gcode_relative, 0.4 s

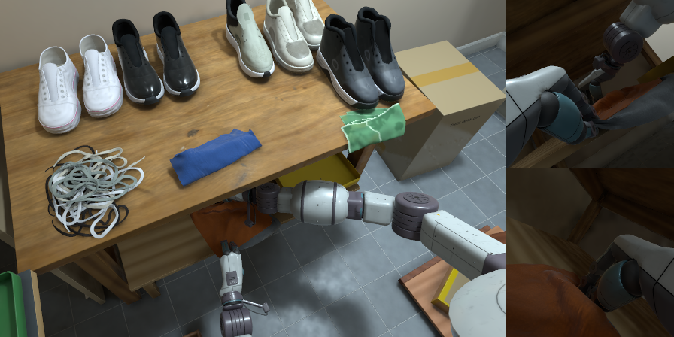R 974 197 378, 44 35 -83, 65 51 56, 0, tips 20 60 149, 35 56 153, 5 62 154. L 754 214 373, 78 -20 -60, -58 15 -80, 0, tips 21 -48 154, 31 -65 156, 6 -63 154. Base. Camera 342 344 1495, 50 -25 -83, -43 -90 1

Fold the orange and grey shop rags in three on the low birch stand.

T1 G91 G1 X18.1 Y-9.2 Z0.1
T1 M100 (index) -0.8 -2.1 -0.9
